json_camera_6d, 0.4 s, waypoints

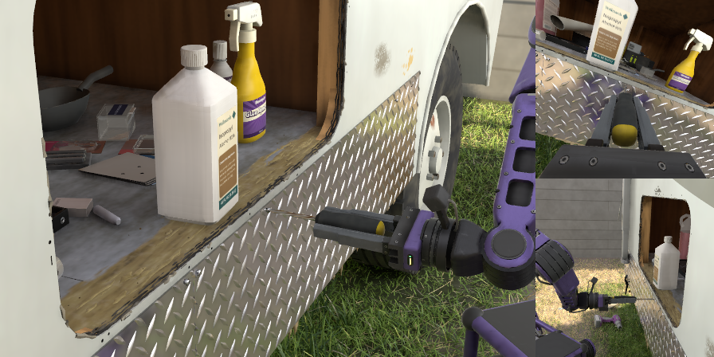R 82 60 1148, -91 -16 39, 40 -57 71, 28. Camera 461, 0 -93 -37
{"arm": {"position": [0.082, 0.060, 1.148], "rotation": [-0.110, -0.806, -0.582, 0.403, -0.571, 0.715], "gripper": 0.028}}

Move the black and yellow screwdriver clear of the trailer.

{"arm": {"position": [0.118, 0.065, 1.132], "rotation": [-0.160, -0.728, -0.666, 0.385, -0.668, 0.637], "gripper": 0.000}}
